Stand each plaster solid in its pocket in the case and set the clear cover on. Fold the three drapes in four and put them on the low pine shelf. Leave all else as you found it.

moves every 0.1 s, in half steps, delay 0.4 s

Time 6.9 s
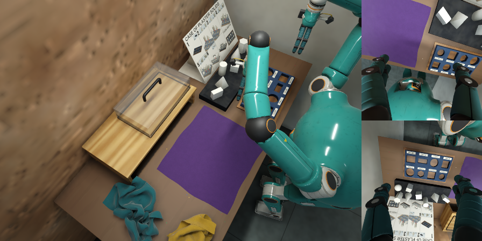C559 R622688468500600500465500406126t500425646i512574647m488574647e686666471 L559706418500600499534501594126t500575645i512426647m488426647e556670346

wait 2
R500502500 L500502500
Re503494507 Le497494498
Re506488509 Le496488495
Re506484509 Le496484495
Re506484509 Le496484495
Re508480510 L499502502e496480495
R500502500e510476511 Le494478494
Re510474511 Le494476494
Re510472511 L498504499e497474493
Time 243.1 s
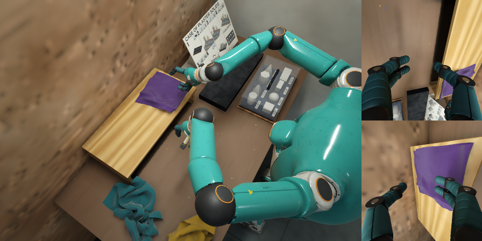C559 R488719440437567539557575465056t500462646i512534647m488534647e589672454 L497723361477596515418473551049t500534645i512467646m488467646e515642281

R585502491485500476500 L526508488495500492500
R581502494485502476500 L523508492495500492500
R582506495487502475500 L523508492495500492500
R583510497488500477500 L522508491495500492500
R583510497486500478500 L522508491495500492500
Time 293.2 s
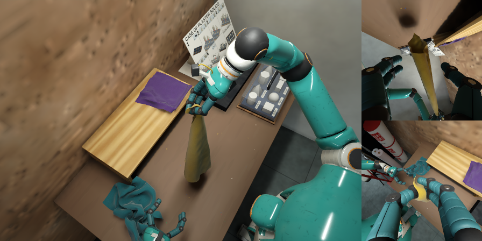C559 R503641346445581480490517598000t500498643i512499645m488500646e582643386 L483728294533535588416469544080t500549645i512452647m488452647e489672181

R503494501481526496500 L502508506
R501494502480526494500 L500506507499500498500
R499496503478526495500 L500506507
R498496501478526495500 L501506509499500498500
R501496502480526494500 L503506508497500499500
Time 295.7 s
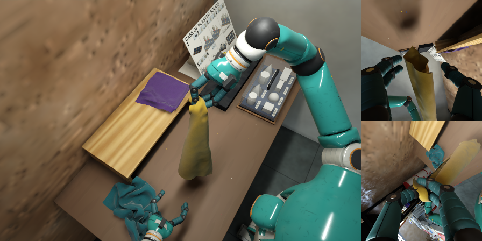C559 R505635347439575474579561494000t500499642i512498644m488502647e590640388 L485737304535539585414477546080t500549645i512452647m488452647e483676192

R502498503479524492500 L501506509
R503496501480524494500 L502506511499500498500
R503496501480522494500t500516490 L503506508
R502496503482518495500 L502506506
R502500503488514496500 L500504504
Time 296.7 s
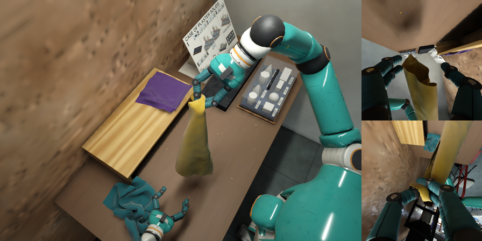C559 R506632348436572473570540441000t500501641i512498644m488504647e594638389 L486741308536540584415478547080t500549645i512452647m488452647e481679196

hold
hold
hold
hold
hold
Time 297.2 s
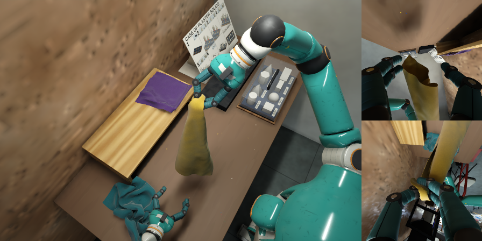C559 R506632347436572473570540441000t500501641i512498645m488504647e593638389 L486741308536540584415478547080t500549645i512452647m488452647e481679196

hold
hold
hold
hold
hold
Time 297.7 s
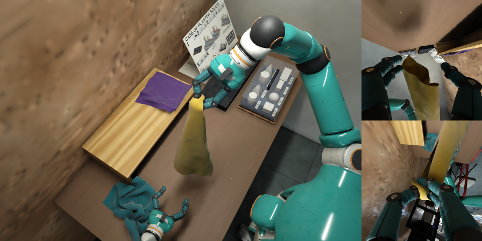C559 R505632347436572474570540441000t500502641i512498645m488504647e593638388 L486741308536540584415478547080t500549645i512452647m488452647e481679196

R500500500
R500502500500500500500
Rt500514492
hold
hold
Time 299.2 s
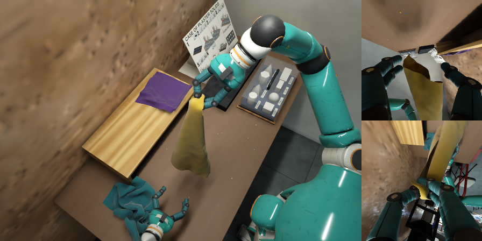C559 R505632347436572473570540441000t500502641i512499645m488505648e594638389 L486741308536540584415478547080t500549645i512452647m488452647e481679196

hold
hold
hold
hold
R501500502
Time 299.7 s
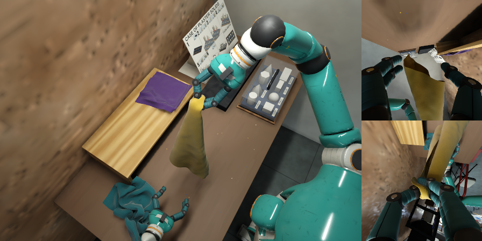C559 R506632347436572473570540441000t500502640i512499645m488505648e594638389 L486741308536540584415478547080t500549645i512452647m488452647e481679196

hold
hold
Ri500483490
hold
hold
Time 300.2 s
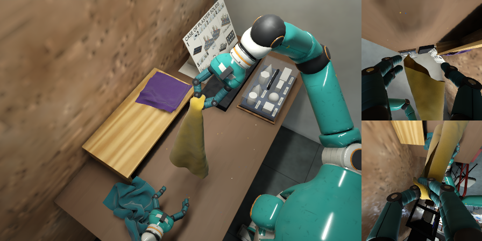C559 R506632347436572473570540441000t500503640i512500646m488505648e594638389 L486741308536540584415478547080t500549645i512452647m488452647e481679196

hold
hold
hold
hold
hold
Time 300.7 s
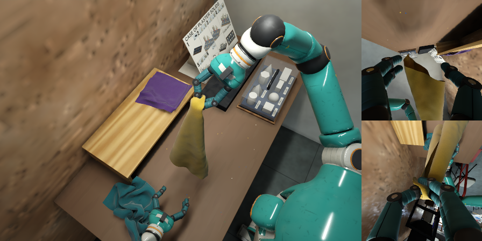C559 R506632347436572473570540441000t500503640i512501646m488505648e594638389 L486741308536540584415478547080t500549645i512452647m488452647e481679196

hold
hold
hold
hold
hold
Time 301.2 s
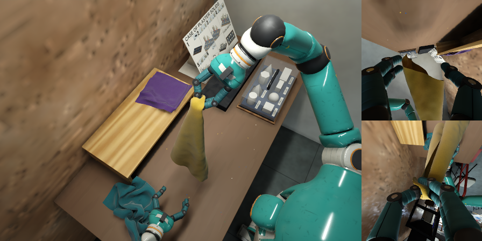C559 R506632347436572473570540441000t500503640i512501646m488505648e594638389 L486741308536540584415478547080t500549645i512452647m488452647e481679196

hold
hold
hold
L510504505502500496500t500498500i500501500m500501500
L522508512503502493500t500492500i500505500m500505500
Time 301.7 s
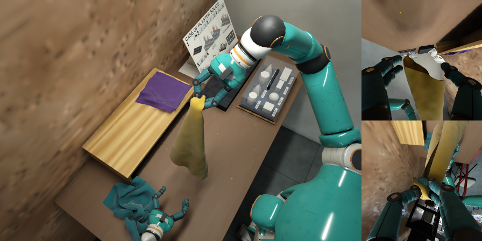C559 R506632347436572473570540441000t500503640i512501646m488505648e594638389 L486741308536540584415478547080t500549645i512452647m488452647e481679196

L535512521506502491500t500496500i500503500m500503500
L542514525509502487500t500495500i500504500m500504500
L546516527507502486500t500501500i500501500m500501500
L545516530509502487500
L545514533509502487500
L543512534506502487500
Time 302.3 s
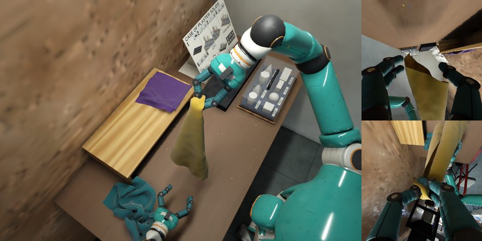C559 R506632347436572473570540441000t500503640i512501646m488505648e594638389 L492742312540535585414482548072t500544645i512455647m488455647e480683198

L539510539504502491500
L537506543503502493500
L536502546501500494500
L535502547500500496500
L533502548500500496500
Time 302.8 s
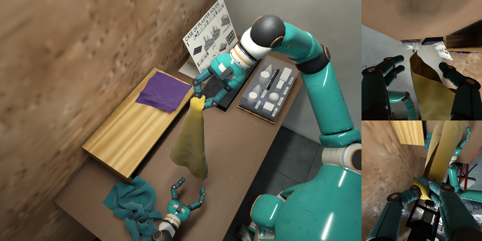C559 R506632347436572473570540441000t500503640i512501646m488505648e594638389 L504746321545524586413490549071t500545645i512456647m488456647e480695203

L532500546500500496500
L525500536500502496500
L516500525
L509500513
hold
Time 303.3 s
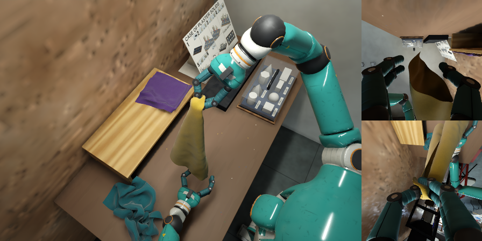C559 R506632347436572473570540441000t500503640i512501646m488505648e594638389 L514747333547521586413493549072t500545645i512456647m488456647e479702214

hold
L499498498t500496500i500504500m500504500
L498498497t500495500i500505500m500505500
L497496495t500495500i500505500m500505500
L496496493501500497500t500495500i500505500m500505500
L496496493t500495500i500505500m500505500
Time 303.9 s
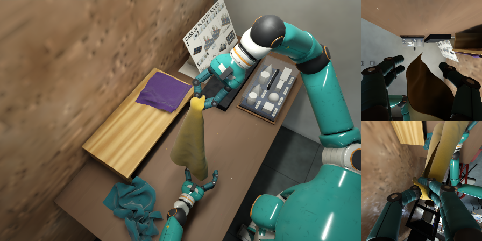C559 R506632347436572473570540441000t500503640i512501646m488505648e594638389 L517746338548521585414495550071t500545645i512456647m488456647e479705220

L497498495t500495500i500505500m500505500
Lt500495500i500505500m500505500
Lt500495500i500505500m500505500
Lt500495500i500505500m500505500
Lt500495500i500505500m500505500
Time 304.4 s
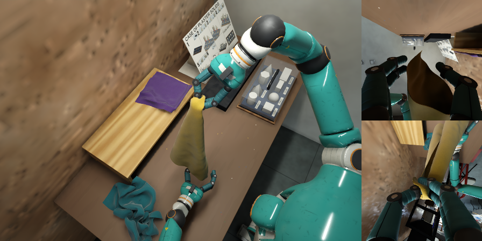C559 R506632347436572473570540441000t500503640i512501646m488505648e594638389 L516746337548520585413496550056t500537645i512463647m488463647e479704218

Lt500495500i500505500m500505500
Lt500495500i500505500m500505500
Lt500495500i500505500m500505500
Lt500495500i500505500m500505500
Lt500495500i500505500m500505500
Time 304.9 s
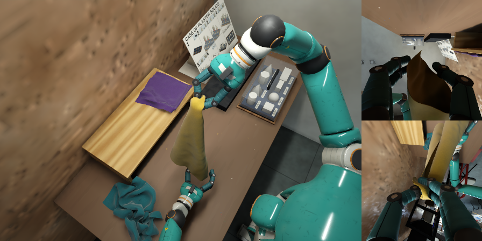C559 R506632347436572473570540441000t500503640i512501646m488505648e594638389 L516745337548520585413496550042t500530645i512470647m488470647e479704218

Lt500495500i500505500m500505500
Lt500495500i500505500m500505500
Lt500495500i500505500m500505500
Lt500495500i500505500m500505500
Lt500495500i500505500m500505500
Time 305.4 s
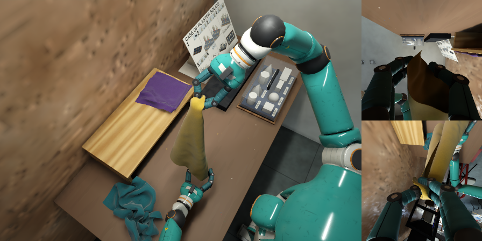C559 R506632347436572473570540441000t500503640i512501646m488505648e594638389 L516745337548520585413496550027t500522645i512478647m488477647e479704218

Lt500495500i500505500m500505500
Lt500495500i500505500m500505500
Lt500495500i500505500m500506500
Lt500495500i500505500m500506500
Lt500495500i500505500m500506500
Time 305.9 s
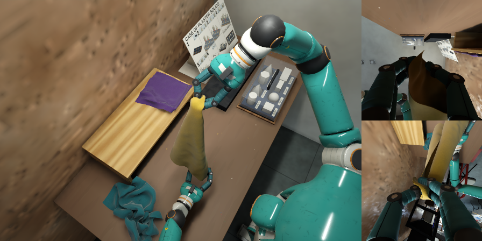C559 R506632347436572473570540441000t500503640i512501646m488505648e594638389 L516745337548520585413496550013t500515645i512485647m488485647e479704218

Lt500495500i500505500m500506500
Lt500495500i500506500m500506500
Lt500494499i500506499m500507499
Lt500495499i500507499
Lt500492496i500508496m500508496
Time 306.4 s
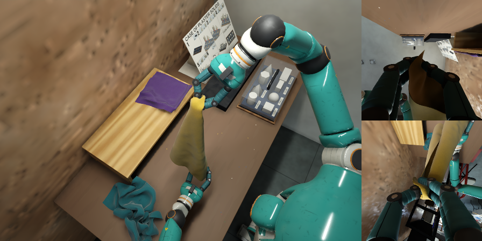C559 R506632347436572473570540441000t500503640i512501646m488505648e594638389 L516745337548520585413496550000t500507646i512492647m488492647e479704218

Lt500482491i500515493m500515493
Lt500473484i500522488m500522488
Lt500473483i500522488m500523488
Lm500522488
hold
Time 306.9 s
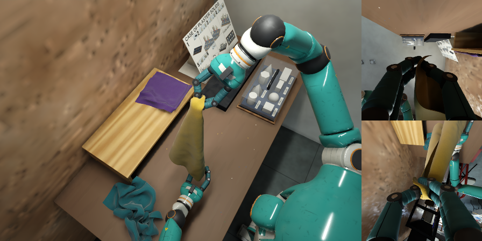C559 R506632347436572473570540441000t500503640i512501646m488505648e594638389 L516745337548520585413496550000t500506647i512494648m488495648e479704218

hold
hold
hold
hold
hold
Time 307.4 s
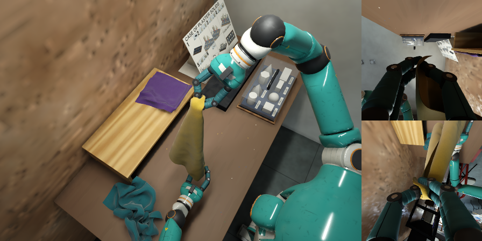C559 R506632347436572473570540441000t500503640i512501646m488505648e594638389 L516745337548520585413496550000t500504646i512495647m488497647e479704218

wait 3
R506504513502500499500 L489496490496498505500
R516508528503500498500 L479492478492496510500
R524512542504502495500 L468488466487496513500
R530518554506502494500 L461486458482494516500
R532520561508502495500 L458482456481494519500
R533522562507502493500 L456480457481494519500
R531528559509504492500 L456478461481496519500
R528530555508504495500 L458476465481496519500
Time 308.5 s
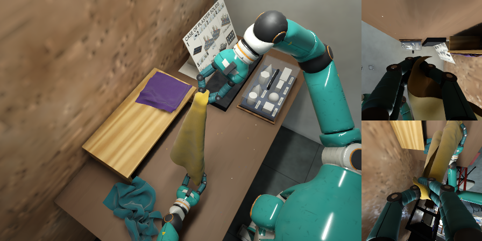C559 R509635354437574476570540441000t500503640i512500646m488505648e597640391 L510744331544530585412492548000t500504645i512495647m488497647e477696215

R527534554508502495500 L461472465480494517500t500476485
R526536552510502494500 L463470469480494517500
R526540552509502492500 L463468472481496519500
R525544550507502493500 L464466473480496517500e533398519
R522544545508502495500 L466462477480494517500e539400525
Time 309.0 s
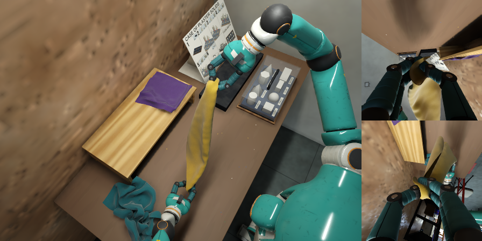C559 R518642370441579482571541443000t500503640i512500646m488506648e606644395 L498738319531552580412484545000t500503645i512495647m488497647e478670210

R519548545508502495500 L467460478481494519500e545404526
R517552541508502495500 L470458479481494519500
R515554538508502495500t500512493 L472456482481494519500e549420528
R513552532508502495500 L475456487480496517500e540444510
R514550529508502495500 L478458488482496516500e533460503
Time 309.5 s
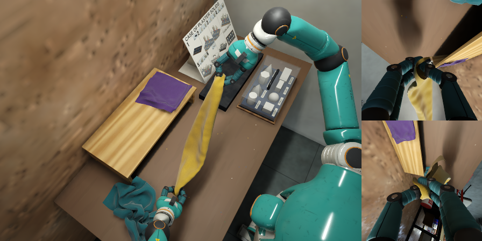C559 R525654384445583490573541445000t500503639i512500646m488506649e615649399 L487729311517569570413477543000t500503645i512495647m488496647e486643212

R510552527508502495500 L477456491482494516500e531464499
R509558525507502493500 L479454492483494518500e531466504
R508562523508502495500 L478450495481494519500e534464509
R506564520507502496500 L480448499481492519500e537462517
R503566519506502494500 L484446501481494519500e534466516
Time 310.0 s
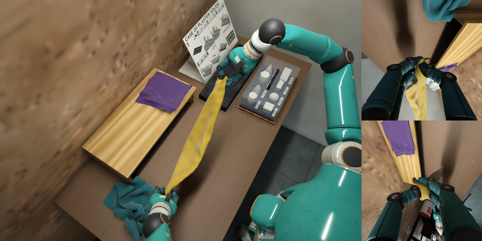C559 R529669394450586497574541446000t500504639i512500646m488505648e623654401 L479717306501582558415470544000t500502644i512496647m488496648e498625216

R502566518507502493500 L485446502481494519500e529474515
R502560515506502494500 L485456502485494517500e519484514
R501546509505502497500 L488468503489496512500e509492506
R500522507 L494474502494498509500e504496500
Le500500500
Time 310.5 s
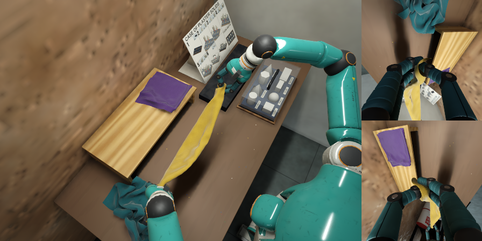C559 R531686400454589504575541448000t500504639i512500645m488505648e628658402 L473703305483589543419462545000t500502644i512496647m488496648e507616218

R500502500
hold
L500500500
hold
hold
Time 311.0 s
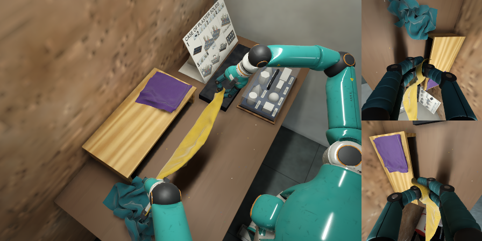C559 R531695403457590507575541448000t500504639i512499645m488505648e629660402 L471697306474590536421459546000t500501644i512496647m488496648e509614220

hold
hold
hold
hold
hold
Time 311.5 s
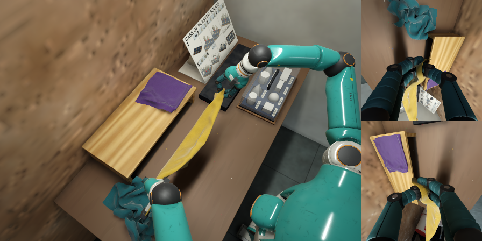C559 R531695402457590507575541448000t500504639i512499645m488505648e629660402 L471697306474590536421459546000t500501644i512496647m488496648e509614220

hold
hold
hold
hold
hold
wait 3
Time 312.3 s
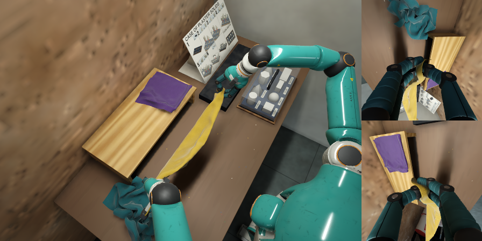C559 R531695402457590507575541448000t500504639i512499645m488505648e629660402 L471697306474590536421459546000t500501644i512496647m488496648e509614220

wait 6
R497514507503500498500 L498514508497498502500e493504512
R494530513507502496500 L495530515493498504500e483512530
R490546521509502492500 L490546525489498505500e480516551
R487556527512502492500 L490556533487496509500e477522564
R488564526513504491500 L492564531485496510500e473530565
R492564521513504491500 L496564527487496509500e475532561
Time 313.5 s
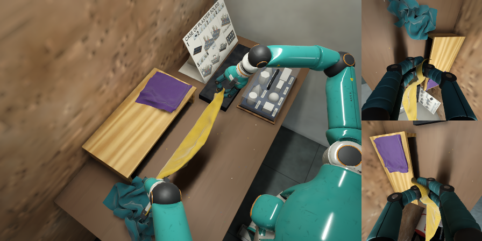C559 R531695403457590508575541448000t500504639i512499645m488505648e628661402 L471697306474590536421459546000t500501644i512496647m488496648e508614221

R499568510510502496500 L501568513e471536540
R509570499506500501500e511516502 L508570502499498503500e467540519
R521564489e523508499 L520564490502500503500e468538502
R530556481502500503500 L530556483503500505500e471536495
R539564475501500502500 L536564475502500503500e464546492
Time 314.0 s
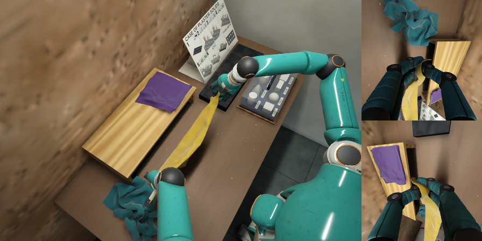C559 R528711410465592519577540451000t500504639i512499645m488505648e623665404 L469713314466591523422459548000t500501644i512496647m488496648e502621237

R539554475502500503500 L537554476502500503500e474534493
R540550474 L540550474502500503500
R544552472499500503500 L542552473502500503500
R544552472499500503500 L542554473
R544550472501500502500 L542552473501500502500
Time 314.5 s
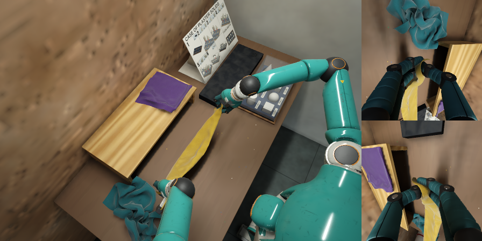C559 R535730407464590523577543452000t500504639i512499645m488505648e629668404 L475731311463590523423457548000t500501644i512496647m488496648e493632238

R544550472501500502500 L542552473502500503500e485534521
R542550473501500502500 L542552473
R544550472501500502500 L542550473499500503500
R544548472499500503500 L542548473
R544548469499500503500 L545550474501500502500e488552529
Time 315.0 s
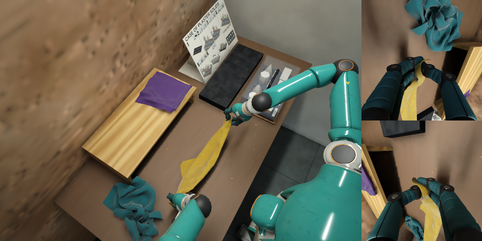C559 R546744399461589524575546453000t500504639i512499644m488505648e638670403 L487746303461589525425454547000t500501644i512496647m488496648e488640240

R545548471501500502500i500485492 L544550472e492556531
R545548471 L545550471501500502500e488568526
R544548472501500502500 L544548472501500502500e483586514
R534538478 L534538478501500502500e487574509
R524526485 L523528483e496548509
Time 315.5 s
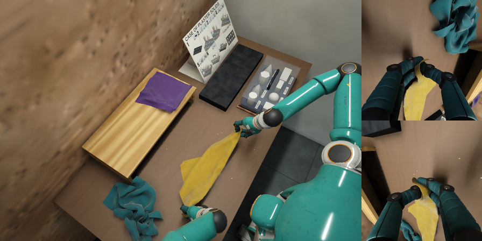C559 R558758392459588525574548453000t500504639i512499644m488505648e644673402 L499759296459588526426452547000t500501644i512496647m488496648e484653247

R513514491 L512514492
hold
hold
hold
hold
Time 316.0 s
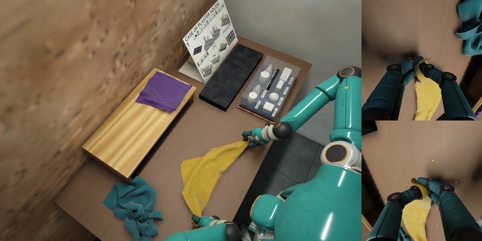C559 R568769385458587526574550454000t500504639i512499645m488505648e647677401 L509771289458587527426450546000t500501644i512496647m488496648e481671251

hold
L502500499
hold
hold
hold
Rt500507496i500490494m500482490
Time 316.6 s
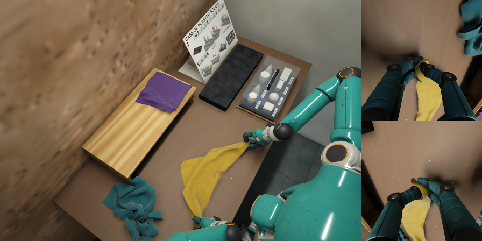C559 R569770385458587526574549454000t500504639i512499645m488505648e647678401 L509771289458587527426450546000t500501644i512496647m488496648e481671252

Rt500489503i500508500m500502497
Rt500467507i500525502m500522499
Rt500461508i500530503m500530500
Rt500457508i500535504m500527498
Ri500525501m500515499
R500500500t500493500i500512500m500505499
Rt500501500i500504500
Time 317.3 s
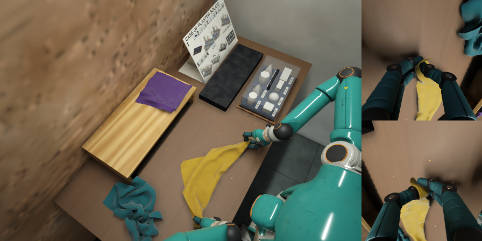C559 R569769385458587526574549454000t500494640i512505643m488516647e647678401 L510771289458587527426450546000t500501644i512496647m488496648e481672252

hold
hold
hold
hold
hold
hold
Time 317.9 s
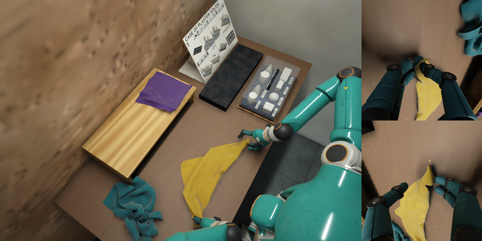C559 R569770385458587526574549454055t500463646i512535646m488535646e647678401 L510771289458587527426450546000t500501644i512496647m488496648e481672252

R503492505
R510476512498498497500
R504456514498494489500
R487440509499488484500
R463438498498482482500e483492504
R442450483498478482500e452516519
R430460471500476481500
R423462469500476481500
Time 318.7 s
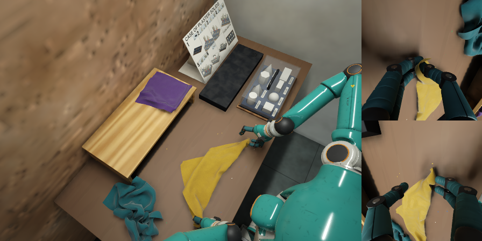C559 R570762387462589524578545456054t500464646i512535646m488535646e650672400 L510771289458587527426450546000t500501644i512496647m488496648e481672252

R418456469501478483500 L497494502501500502500
R421470465498478482500
R419484462498476485500
R416494461500476488500
R418502460498476489500
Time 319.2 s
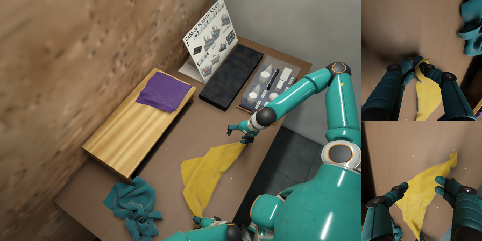C559 R552749381474595515592529473054t500464646i512535647m488535646e635675404 L509771289458587527426450546000t500501644i512496647m488496648e481672252

R418504460498476489500e399514476
R418506460498478489500
R416506458499478491500
R418510457498476489500
R416506458496476490500
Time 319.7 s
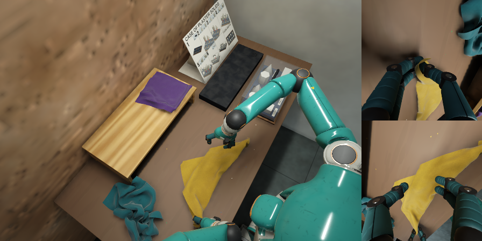C559 R530746370485599508599515495054t500464646i512535646m488535646e604683404 L509771289458587527426450546000t500501644i512496647m488496648e481672252

R419514462497476492500
R426528466497476492500
R441538474497480492500
R463542486498486494500
R483532496499492498500
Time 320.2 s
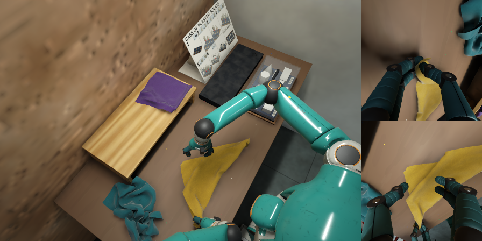C559 R507748358494600503598505517054t500464646i512535646m488535646e578686393 L509771289458587527426450546000t500501644i512496647m488496648e481671252

R496516500
hold
hold
R501510502t500504500i500496500m500496500
R501522502500504500500t500505500i500495500m500495500
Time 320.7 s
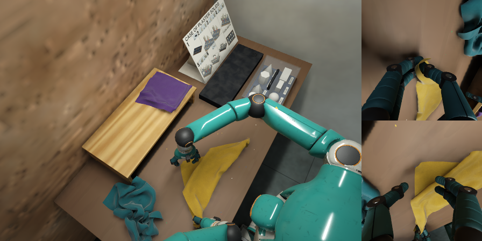C559 R496757353500600500595500531054t500464646i512535647m488535646e564691382 L509771289458587527426450546000t500501644i512496647m488496648e481671252

R502534503500506500500t500501500i500499500m500499500
R503542505500506500500t500506499i500495500m500496500
R503546505500508500500t500502500i500498500m500498500
R503544505501508502500t500506499i500496499m500496499
R502534503499506503500t500499500i500501500m500499500
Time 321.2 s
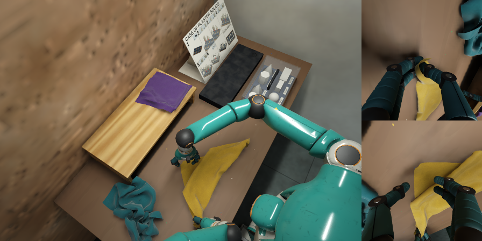C559 R496761354500600500596500529048t500467646i512532647m488532646e564693382 L510771289458587527426450546000t500501644i512496647m488496648e481671252

R504526502498504501500i500501500
R501514502m500501501
hold
hold
hold
